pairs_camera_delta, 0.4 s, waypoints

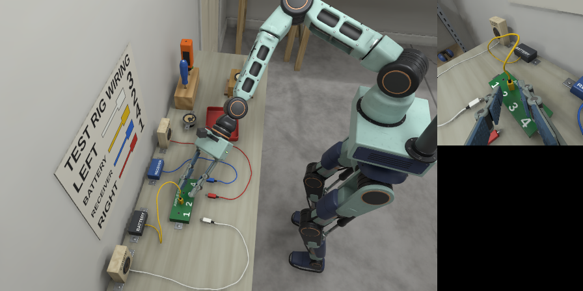R -92 127 969, -51 86 3, -80 -49 34, 32. Camera 902, 2 -63 -78

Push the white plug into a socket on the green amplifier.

position x=+30 y=-19 z=-20 rotation rx=+14.3 ry=-11.3 rz=-6.4
